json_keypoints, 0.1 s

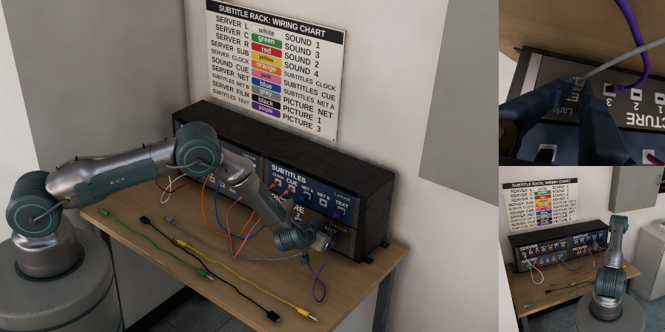R 610 -538 67, 84 -12 -54, 20 97 10, 15. Base. Camera -738 -980 1170, 76 40 -52, 46 -89 -1
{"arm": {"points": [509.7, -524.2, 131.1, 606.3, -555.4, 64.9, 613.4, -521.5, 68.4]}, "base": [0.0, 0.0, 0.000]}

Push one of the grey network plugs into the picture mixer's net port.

{"arm": {"points": [516.7, -526.2, 131.3, 614.4, -552.9, 65.4, 619.8, -525.3, 68.4]}, "base": [0.1, 0.0, 0.000]}
